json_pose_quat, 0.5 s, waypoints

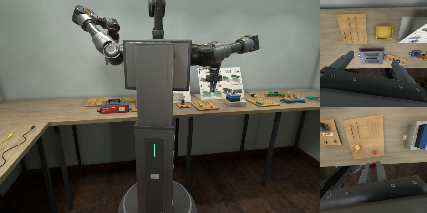R 409 -385 953, 0 0 -100, 41 -91 0, 18. L 455 378 1138, 0 0 -100, 0 -100 0, 110. Base. Camera -1122 -106 1356, 94 8 -34, 8 -100 0
{"right": {"position": [0.409, -0.385, 0.953], "rotation": [0.001, -0.978, -0.207, 0.000], "gripper": 0.018}, "left": {"position": [0.455, 0.378, 1.138], "rotation": [0.000, 1.000, -0.001, 0.000], "gripper": 0.110}, "base": [0.000, 0.000, 0.000]}

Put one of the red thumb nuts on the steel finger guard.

{"right": {"position": [0.475, -0.564, 0.969], "rotation": [-0.001, -0.876, -0.483, 0.001], "gripper": 0.000}, "left": {"position": [0.456, 0.378, 1.138]}}
